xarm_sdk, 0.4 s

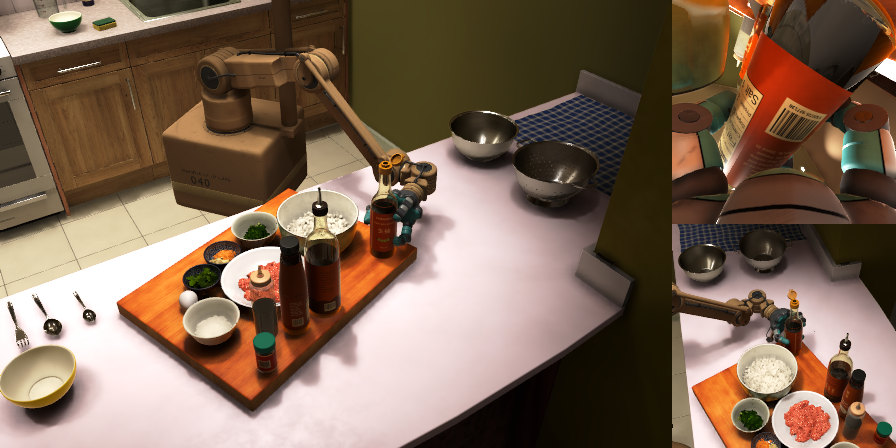R 393 656 136, 99 -12 -5, 12 99 0, 74, tips 0 -56 119, 38 22 118, -37 21 118. Camera 1573 996 1081, -73 -30 -61, -37 93 -2
arm.set_servo_cartesian([392.7, 656.0, 135.8, 177.0, 87.4, 169.9])
arm.set_gripper_position(475)
arm.move_thumb(0.0, -56.1, 119.3)
arm.move_index(38.0, 21.9, 118.5)
arm.move_middle(-37.0, 21.3, 118.1)

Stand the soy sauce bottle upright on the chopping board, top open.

arm.set_servo_cartesian([408.1, 656.2, 156.7, 144.5, 80.7, 132.3])
arm.set_gripper_position(379)
arm.move_thumb(0.0, -28.4, 112.4)
arm.move_index(16.9, 10.2, 108.2)
arm.move_middle(-18.2, 10.2, 108.9)
